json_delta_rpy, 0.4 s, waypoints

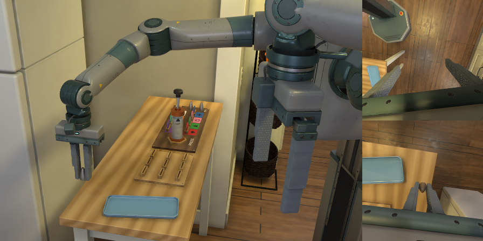R 721 -100 888, 1 0 -100, 95 -30 1, 21. L 352 435 1214, 0 0 -100, 0 100 0, 128. Base. Camera 564 932 1548, -12 -90 -42, -99 11 3

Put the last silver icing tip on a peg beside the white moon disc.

{"right": {"position": {"x": -70.9, "y": -155.9, "z": 12.9}, "rotation": {"roll": 0.0, "pitch": 0.8, "yaw": 0.0}, "grip": 0.00}, "left": {"position": {"x": 0.1, "y": -0.7, "z": 0.3}, "rotation": {"roll": 0.1, "pitch": -0.1, "yaw": 0.0}}, "base": {"forward": -0.1, "left": 0.1, "turn_left": 0.0}}
